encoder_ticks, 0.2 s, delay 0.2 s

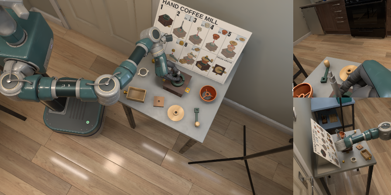R joints 85 -4 -101 66 -140 110 1, 668 43 113, 75 -9 -65, -13 -99 -2, 0, tips 16 37 124, 16 57 125, 7 45 63, -10 43 56, -22 41 51. Torso joints 628. Base. Camera 612 -424 1283, -6 28 -96, 99 15 -2
3015,2004,904,2795,453,3296,2064,0,16,37,124,16,57,125,7,45,63,-10,43,56,-22,41,51,628,0,0,2048

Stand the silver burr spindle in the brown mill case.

3021,2009,887,2810,449,3288,2032,0,17,48,121,18,47,122,7,44,64,-11,42,56,-21,41,52,628,0,0,2048
